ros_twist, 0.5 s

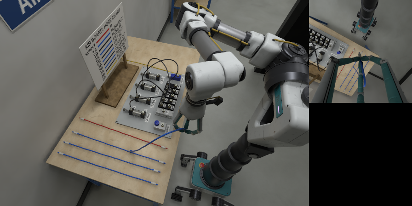R 310 99 1222, 0 0 -100, 1 100 0, 4, tips 0 -7 199, 7 4 200, -8 5 201. Base. Camera 330 417 1841, 18 -53 -83, -95 -31 -1

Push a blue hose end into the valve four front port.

twist: {linear: {x: 0.023, y: -0.125, z: 0.135}, angular: {x: 0.01, y: 0.00, z: 1.44}}
gripper: {position: 0.000}
thumb: {thumb_x: 0.000, thumb_y: 0.000, thumb_z: 0.000}
index: {index_x: -0.001, index_y: -0.002, index_z: -0.001}
middle: {middle_x: 0.000, middle_y: 0.000, middle_z: 0.000}
cmd_vel: {linear: {x: 0.000, y: 0.000}, angular: {z: 0.000}}
